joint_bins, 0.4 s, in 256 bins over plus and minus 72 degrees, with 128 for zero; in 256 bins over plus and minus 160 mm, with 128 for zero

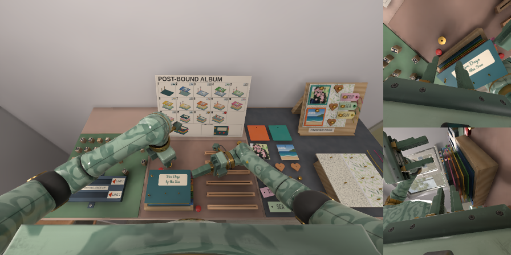R joints 23 14 -42 53 149 -104 7, 315 -14 880, -37 93 -4, -1 -5 -100, 14. L joints 34 23 -57 106 86 -130 55, 358 102 910, -1 1 -100, -79 -61 0, 37. Torso joints 444. Base. Head 0 54. Camera 107 0 1471, 58 0 -81, 0 -100 0

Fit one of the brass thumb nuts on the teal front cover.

129 129 129 126 129 125 129 32 126 122 131 114 115 138 142 85 128 128 128 128 128 128
